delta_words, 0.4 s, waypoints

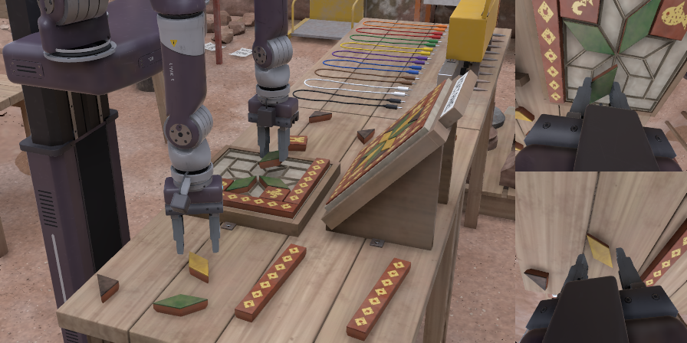R -120 655 1012, 0 100 1, 100 0 5, 50. L 19 635 1331, 0 100 0, -92 0 40, 33. Base. Camera 711, -1 45 89, 100 3 0

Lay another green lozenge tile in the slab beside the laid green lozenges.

R left 3 up 1 near 7 tipnear 1 ccw 1 L left 2 near 3 ccw 1 close 33 B500500500
